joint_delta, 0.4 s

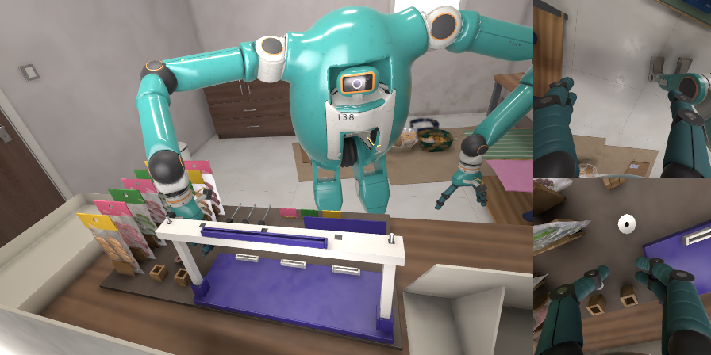R joints 64 90 -78 95 94 -62 -36, 410 -484 823, 0 -1 -100, 58 82 -1, 36, tips 0 -27 146, 12 26 147, -12 26 147. L joints 26 75 -92 116 -161 42 -7, 117 364 588, 0 0 -100, -1 -100 0, 126, tips 0 75 145, 12 -74 147, -12 -74 147. Torso joints 473. Base. Camera 909 -218 1298, -85 -10 -52, -1 98 -18

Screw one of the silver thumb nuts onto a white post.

R485530503590471516412501t500500500i500500500m500500500
